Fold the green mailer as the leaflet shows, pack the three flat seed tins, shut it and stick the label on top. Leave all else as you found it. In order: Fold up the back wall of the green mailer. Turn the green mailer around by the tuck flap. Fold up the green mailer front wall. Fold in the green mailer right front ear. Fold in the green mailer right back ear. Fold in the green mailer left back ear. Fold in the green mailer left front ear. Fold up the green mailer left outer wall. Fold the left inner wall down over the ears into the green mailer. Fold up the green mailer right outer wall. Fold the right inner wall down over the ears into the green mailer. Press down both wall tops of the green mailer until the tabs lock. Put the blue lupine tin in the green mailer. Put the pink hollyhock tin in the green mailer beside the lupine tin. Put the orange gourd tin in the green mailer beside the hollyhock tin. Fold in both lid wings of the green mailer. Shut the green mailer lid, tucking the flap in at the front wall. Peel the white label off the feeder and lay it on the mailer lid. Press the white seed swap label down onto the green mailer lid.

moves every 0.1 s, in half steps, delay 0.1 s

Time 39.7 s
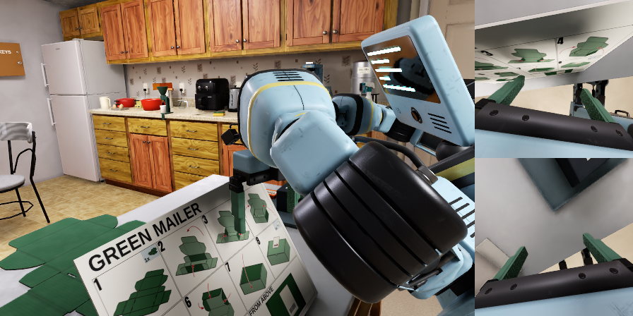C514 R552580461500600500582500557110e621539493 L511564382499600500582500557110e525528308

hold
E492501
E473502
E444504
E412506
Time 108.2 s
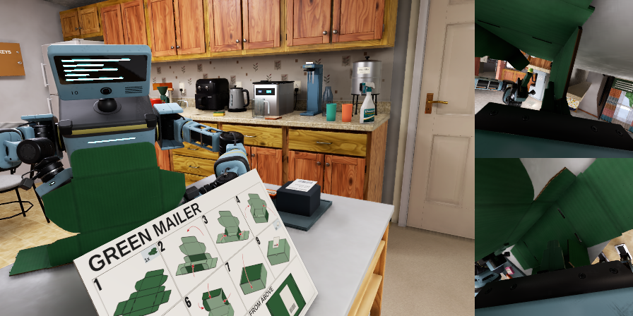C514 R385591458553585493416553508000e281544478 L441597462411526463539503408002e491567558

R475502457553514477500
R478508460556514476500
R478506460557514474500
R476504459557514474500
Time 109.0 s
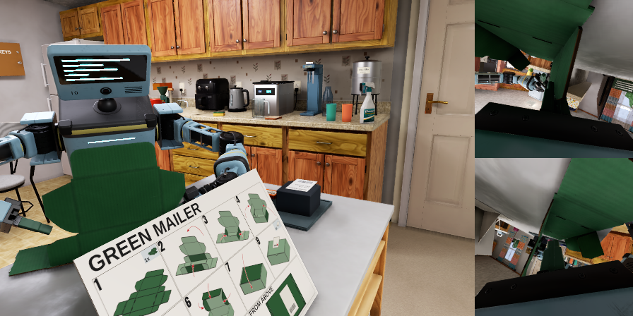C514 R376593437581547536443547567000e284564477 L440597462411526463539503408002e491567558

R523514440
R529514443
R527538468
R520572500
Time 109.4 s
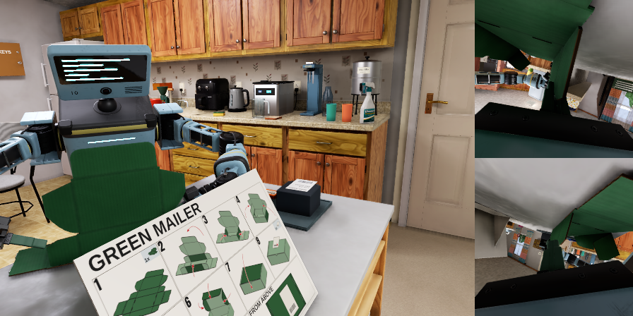C514 R381597426582543537445545570000e302567474 L441597462411526463539503408002e491567558

R503566528489498500500e466526507
R488526543477494497500e421504512
R478500551469492496500e403490517
R487494562459490495500
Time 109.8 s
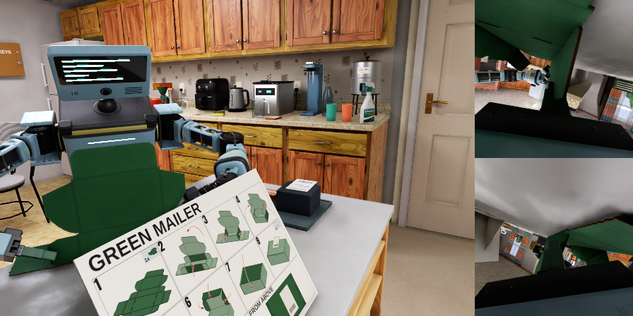C514 R380606434582547534443555561000e289570477 L440597462410526464538503408002e491567558

R498494566451486498500
R513494562444486509500
R528494551442488519500
R542496544442488523500
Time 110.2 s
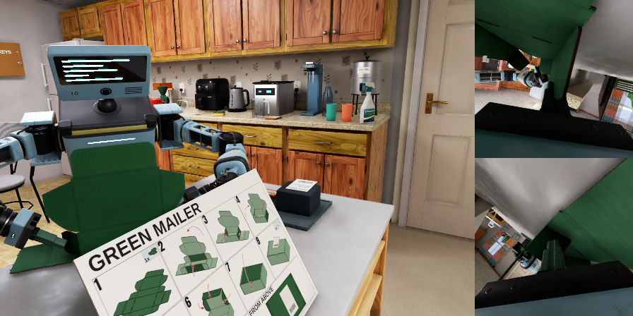C514 R382605447576562519435570529000e277563480 L440597462410526464538503408002e491567558

R552498535442488523500
R561500520442486523500
R568500503442486523500
R569502482445488522500
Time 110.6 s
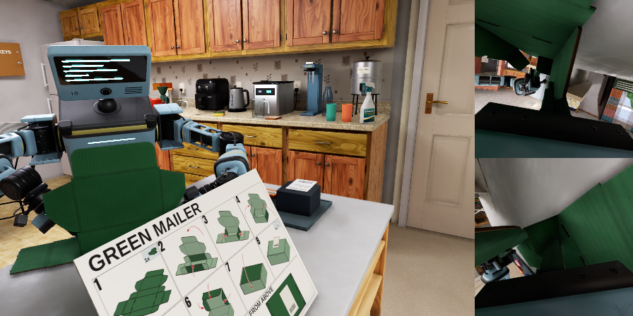C514 R395605452563578494422562493000e287553476 L441597462411526463539503408002e491567558

R564502468449490517500e580462486
R540500472467494510500
R513496486488498503500
R477480512 L494500504498502499500
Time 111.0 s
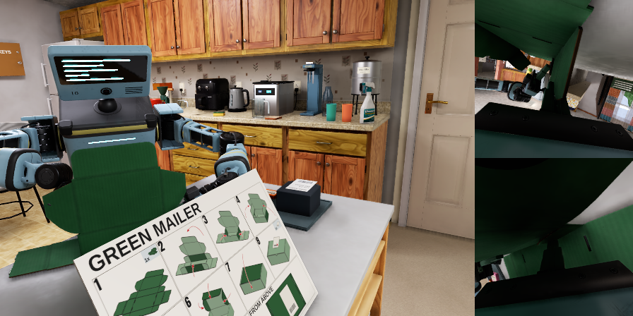C514 R404605447556579478418551475000e299547474 L441597462411526462540503409002e492567558

R452460536501500503500 L496500505494502498500
R441454542494500513500 L498500506493502497500
R443460537483498523540 L500500504494500498500
R450468526471494533540 L501500503496500498500
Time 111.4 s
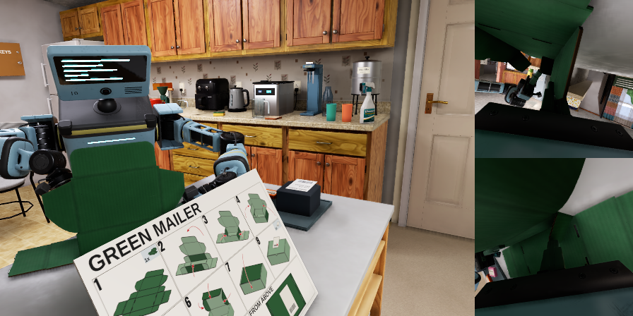C514 R393596455550583473414542471004e290540476 L440597463411526462539499408002e492567559

R454474517463492541540
R455476513460492544531e527442509 L500500500
R460478513461494540500e528444510
R475484509475498524500
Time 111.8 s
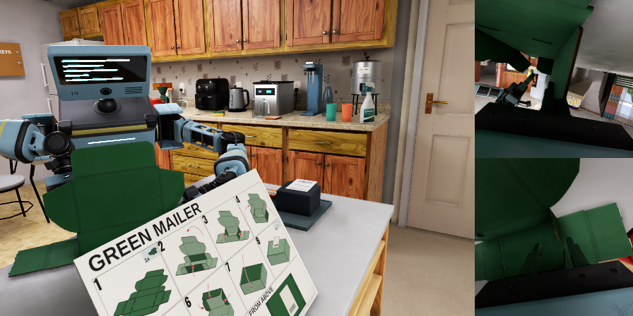C514 R384591458527583451409506459050e294529478 L440597463411526461539498408002e492568560

R490494502492500509500
hold
hold
R496534509
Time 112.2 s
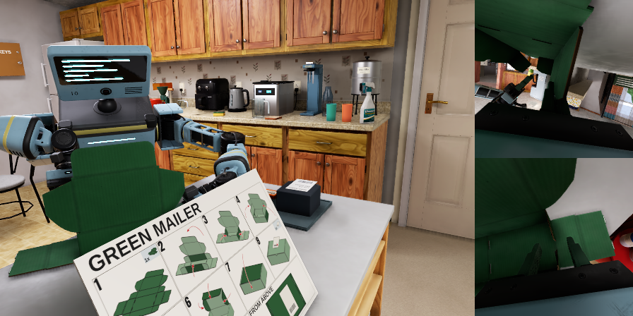C514 R382590459524582448409500459050e295527479 L440597463411526462539498408002e492568559

R488566517500498500503
R487578520
R489574521
R494562515
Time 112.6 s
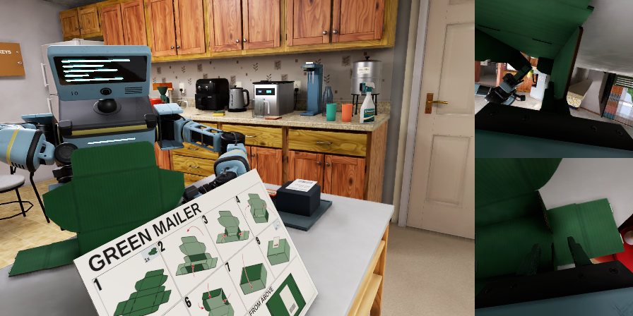C514 R380605463524582448409500459053e296536476 L440597463411526462539498408002e492568560

R498544504
R505522493e510506498
R511506485
R518500473
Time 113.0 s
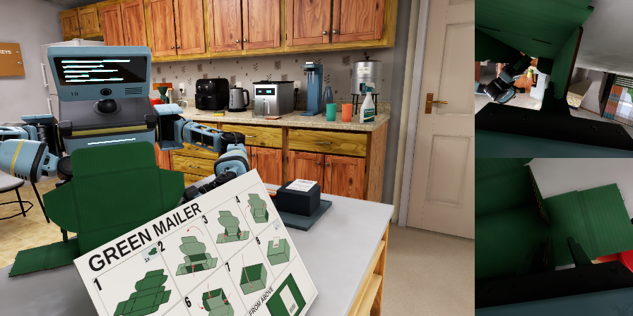C514 R381611462524582448409500458053e297538475 L440597463412526461540498408002e493568560

R524506465500500500473
R525512461
R526518463
R517518477
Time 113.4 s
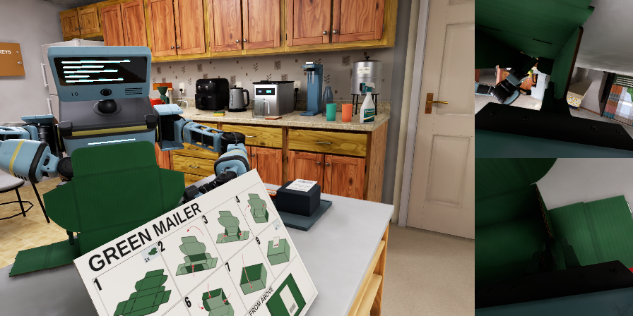C514 R386611454524582449409501458026e301539475 L440597463411526461539498408002e493568560

R506514492
hold
hold
R504514495
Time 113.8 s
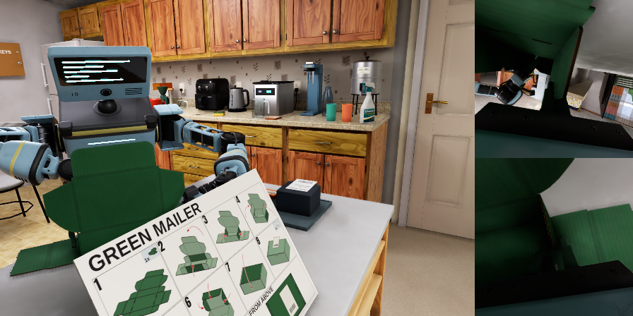C514 R387611453525583449409501458026e302539475 L440597463411527462539498408002e492568559

R507518494
R506512496
R503508497495502502474
R502506496
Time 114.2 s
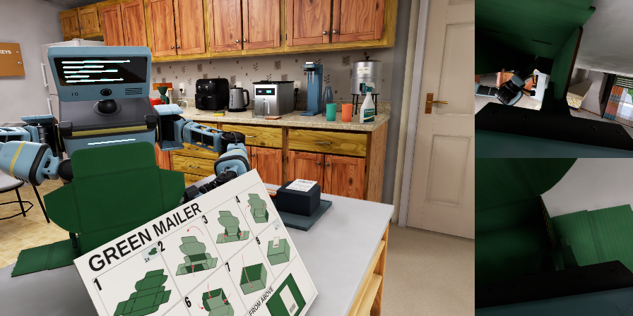C514 R388611453525583450409501457019e302540475 L441597463412527462539498408002e493567559

hold
hold
L496500498499500502534
hold
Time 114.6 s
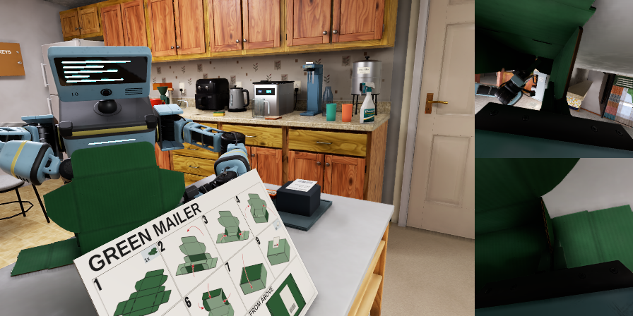C514 R388611453524583449409501459002e303539475 L441597463412527462539498408004e493568560

R501510498497500501500
L501502498
hold
hold
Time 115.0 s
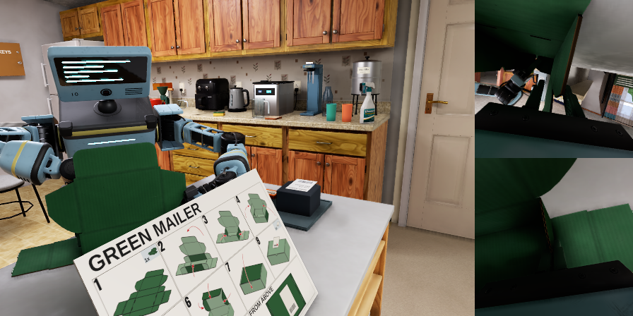C514 R388611453524583450409501459002e303539475 L440597463411526462539498408036e492568559

L506504502503500499500
L532514518507498488500
L559526534513498475500
L571532541515500470500e522458531
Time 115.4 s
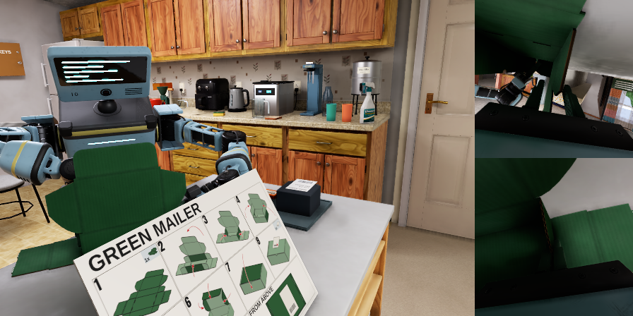C514 R388611453524583450409501459002e303539475 L447600467415536462540499408036e495565563

L564530543515500470500e520458530
L527520549505498467500e526456541
L483512554494498463500
L458502543484504461500
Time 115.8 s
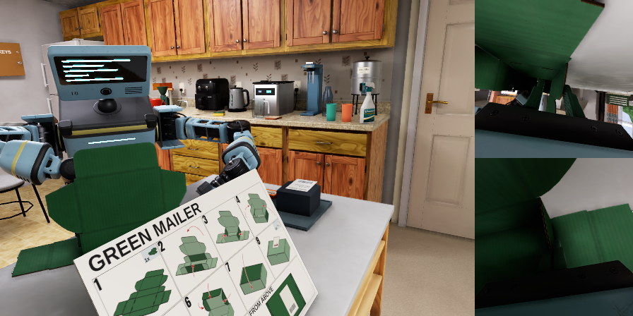C514 R388611453524583450409501458002e303539475 L453604478427558463540492409037e501555572

L446504529480510461500
L445506511472518460500
L451508498466526457500
L456506486467530455500
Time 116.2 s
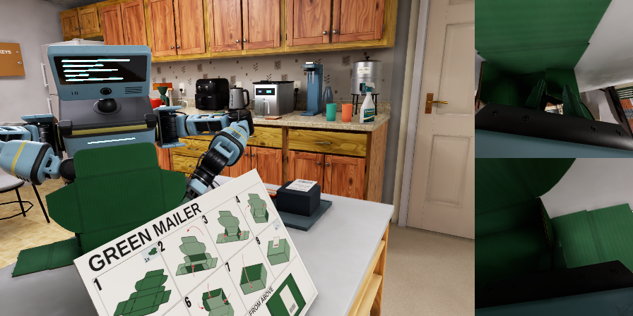C514 R388611453524583450409501458002e303539475 L442606481442570457522463410036e501547574

L461506475470530454500
L468504462470530452500
L477504453471530451500e460454446
L488502447473530451500e456454446
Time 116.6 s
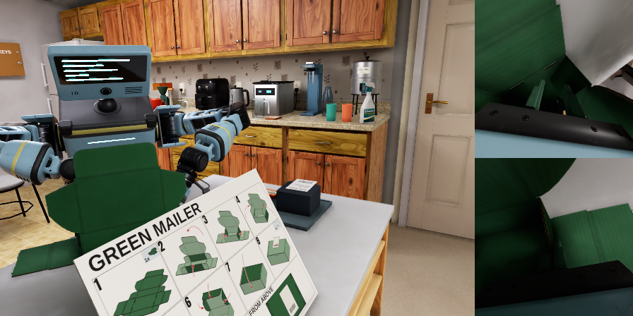C514 R388611453524583450409501459002e303539475 L436607475456576452490443419036e496541566

L497500446474528454500e458466451
L502500460484518467500
L503496484494510484464
L496466524503506499500
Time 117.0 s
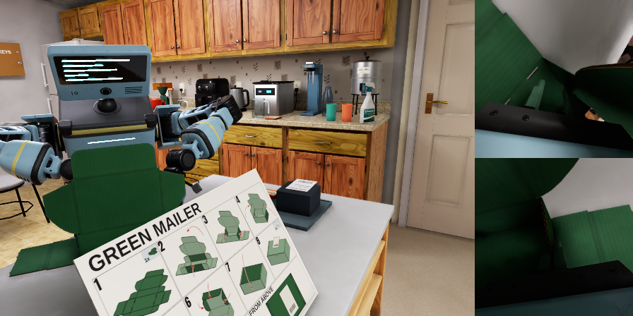C514 R388611453522583449408500460002e304539475 L435607466469579447458439433028e488533556

L492438564511504509500
R498508499 L492432590512508514500
L499448600513512516500
L511474607510514517500e551520594
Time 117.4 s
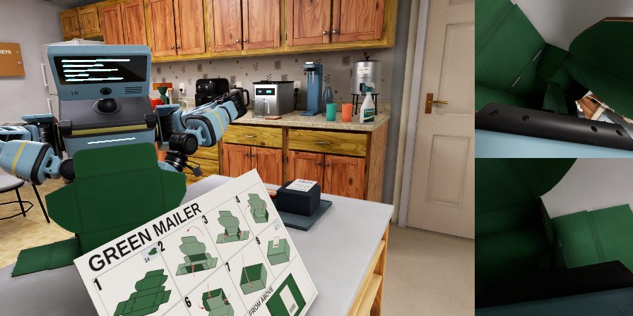C514 R388611453524583449409501459002e303539475 L434594483460580455459440431000e496530571

L521494613507518518500e551536604
L526504618507520520500e547550614
L524514611507518520500e537558607
L518548564e519546558
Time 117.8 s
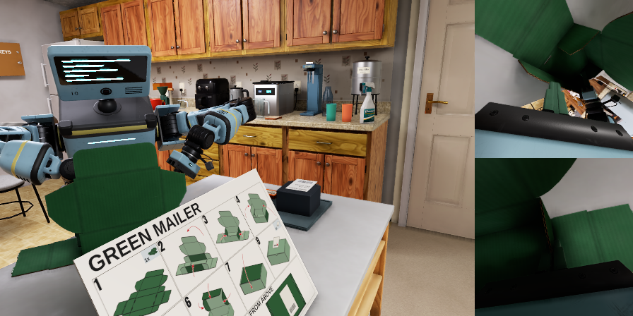C514 R388611453524583449409501459002e303539475 L439594507444575464458437434000e506540593

L512578512503504503500e506532502
L514560471505502498500
L521520446506500492500
L514502436507498488500
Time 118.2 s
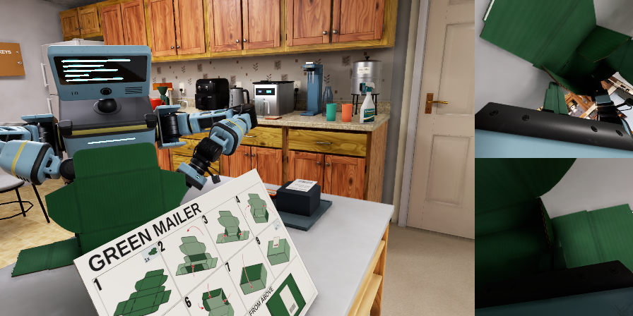C514 R388611453523583449409501459002e303539475 L442604504444576468456440433000e505543588

L502498434508496486500
L486498437509496484500
L470500444507498483500e460464420
L455502452507498483500e457460427
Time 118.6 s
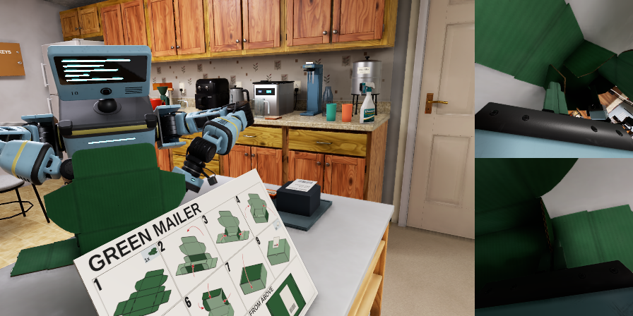C514 R388611453523583449408501460002e303539475 L439604491454584472451449429000e499538572

L445502466506498485500e455466433
L438502482508498486500e453466441
L435504498508498486500e452462449
L436504518508498486500e456460461
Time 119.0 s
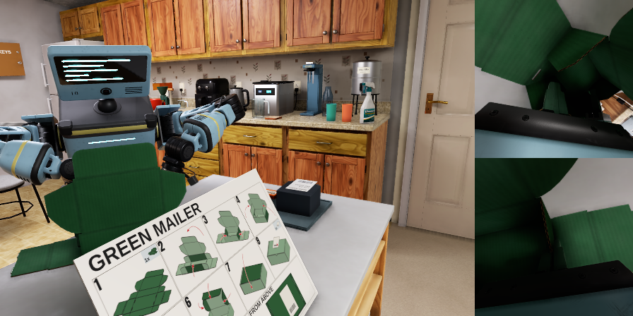C514 R388611453523583449409501459002e303539475 L427605486464590477447460426000e488530558

L444504528506500485500e462462473
L466504524504500491500
L487498510e497500497
L522476483e518520510
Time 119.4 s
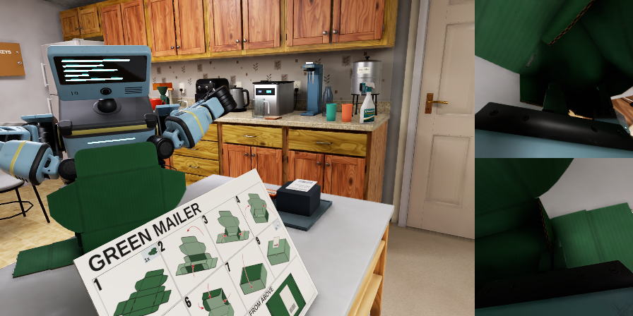C514 R388611453526583450410501456002e302539475 L419605491471594479444466424000e483525555

L557450459500500504500e524518519
L576436459499498506500
R499508497496502500500 L580438476501494507500
L575468497511480520500
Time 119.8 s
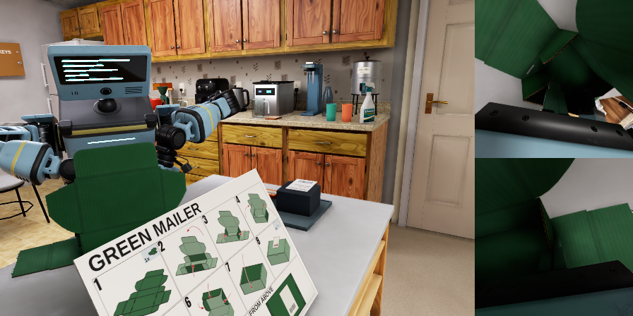C514 R388611453524583449409501458002e303539475 L433593484468592479447464423000e489527560

R497508497 L566498513519466536500
R483508493497500497500 L561518520521460542500
R468508488499502491500 L559520519521458542500
R458508486501502487500 L558518518523458543500e531542544
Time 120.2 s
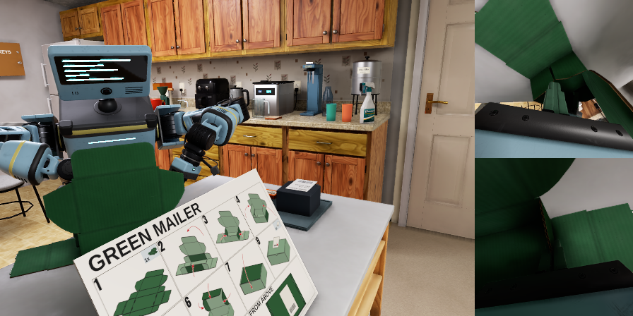C514 R385611452526583450409503459002e299540475 L447594487448583481481467407000e498537570

R458508486501500487500 L558518518523458543500e527536544
R461508485501500487500 L559518519524458541500
R461506485501500487500 L559518519523458543500
R460506487501500487500 L560518517521458542500
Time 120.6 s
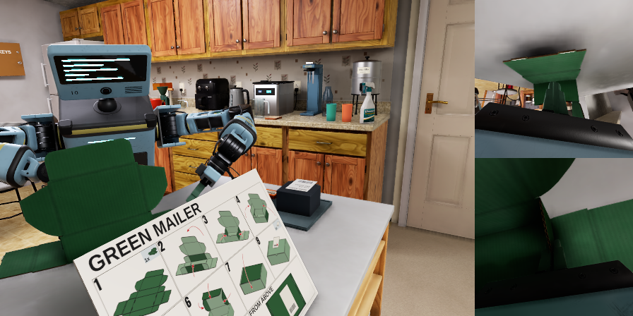C514 R377611450532582453409512460002e286541477 L459598491431568475520485403000e503546580

R462506486501500487500 L555524515520462539500
R475506492 L530556506514478523500
L505586498e498538490
L495564496e497522488
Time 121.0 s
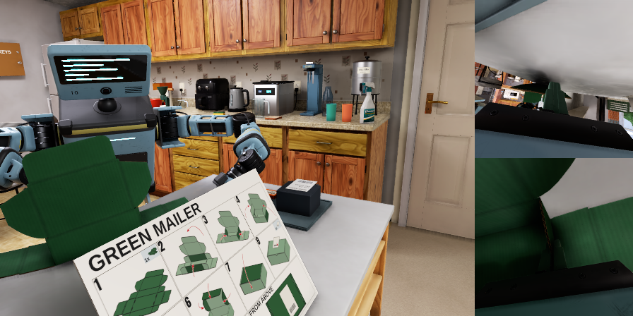C514 R371611448536581454410517460002e279543479 L466609493424557468539500408000e505554584

L496524498500500500500e499508497
R499506497 Le499496502
hold
hold
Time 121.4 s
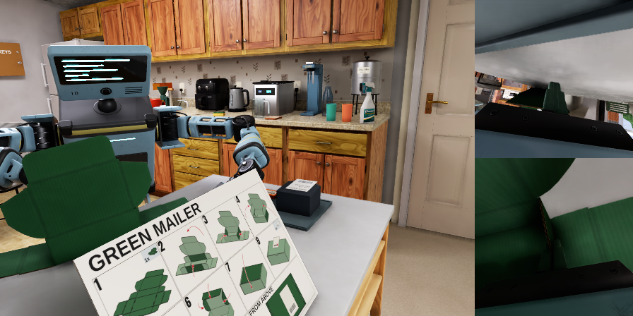C514 R371611448536581454410517460002e279543479 L466612493424557468539500408000e504555583

hold
hold
L461498483
L421496466
